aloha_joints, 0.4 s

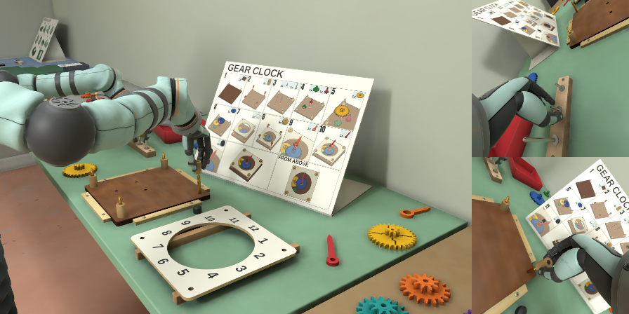R joints 54 58 -49 90 81 -61 31, 581 -238 84, 0 0 -100, 89 45 0, 11, tips 13 26 104, 18 52 105, 4 47 106. L joints 50 34 -34 72 83 -71 -1, 601 155 34, 0 0 -100, -68 74 0, 10, tips 13 -24 104, 12 -55 106, 5 -37 62. Torso joints 265. Base. Camera 132 -1080 461, 51 78 -36, 83 -55 -2
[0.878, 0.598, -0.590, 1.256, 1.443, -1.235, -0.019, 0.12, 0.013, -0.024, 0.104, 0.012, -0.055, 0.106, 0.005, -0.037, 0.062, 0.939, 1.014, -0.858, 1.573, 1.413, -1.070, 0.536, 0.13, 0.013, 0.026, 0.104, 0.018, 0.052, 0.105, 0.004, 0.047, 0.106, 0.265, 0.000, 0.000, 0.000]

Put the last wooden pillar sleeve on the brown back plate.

[0.878, 0.598, -0.590, 1.256, 1.444, -1.235, -0.019, 0.13, 0.013, -0.023, 0.105, 0.012, -0.055, 0.106, 0.005, -0.037, 0.062, 0.926, 1.005, -0.857, 1.566, 1.390, -1.046, 0.526, 0.00, 0.014, 0.033, 0.103, 0.017, 0.047, 0.104, 0.003, 0.045, 0.104, 0.265, 0.000, 0.000, 0.000]
